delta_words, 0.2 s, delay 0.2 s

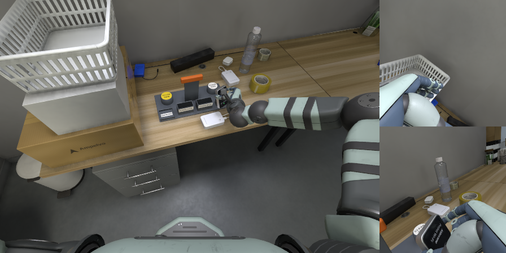R 138 527 523, -55 50 67, 77 0 63, 33, tips 12 8 105, 12 69 105, 5 38 53, -9 37 47. L -142 23 354, 55 30 78, 84 -23 -50, 81, tips 13 10 103, 18 -89 104, 3 -89 105, -11 -90 102. Base. Head 0 56. Camera 1423, 0 83 56, 100 0 0

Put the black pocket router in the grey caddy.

R right 8 up 5 away 17 tipaway 5 cw 7 tipleft 3 close 15t502519498i502483497m500500501r500500500 L near 1 tipaway 0 B500500500 E500499
